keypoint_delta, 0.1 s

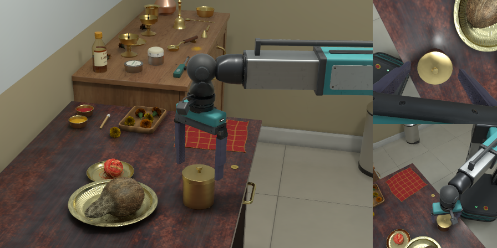R 45 777 1408, 0 100 0, -75 0 66, 118. Camera 885, 1 42 91, 100 -1 0

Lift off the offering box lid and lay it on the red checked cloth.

R500500500470500526530500474
